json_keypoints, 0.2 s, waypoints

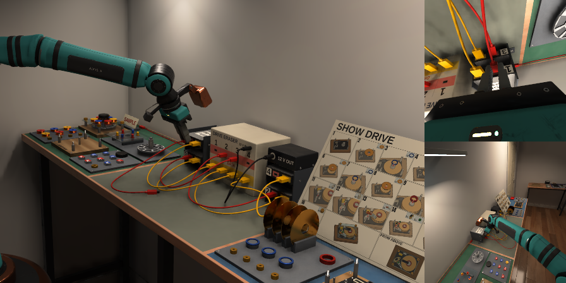R 555 -506 109, 43 -12 -89, 27 96 0, 13. Camera -760 -1620 576, 77 58 -27, 61 -79 3
{"arm": {"points": [503.1, -491.7, 216.7, 550.5, -521.9, 109.3, 559.4, -489.7, 109.4]}}

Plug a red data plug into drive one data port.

{"arm": {"points": [511.9, -493.1, 214.7, 563.8, -517.8, 108.9, 569.2, -498.3, 108.9]}}
